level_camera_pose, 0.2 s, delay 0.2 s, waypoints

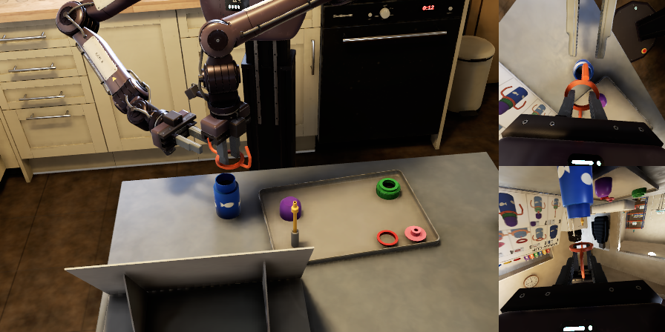R -150 786 1046, 77 0 -64, 64 0 77, 30. L -87 783 993, 1 100 0, 65 0 76, 27. Base. Camera 974, -3 63 77, 100 5 0
R462696512577500436564500577030 L478696498501600500565500576027 B500500500

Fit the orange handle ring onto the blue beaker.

R466696508576501435565499576030 L478696498501600500565500576030
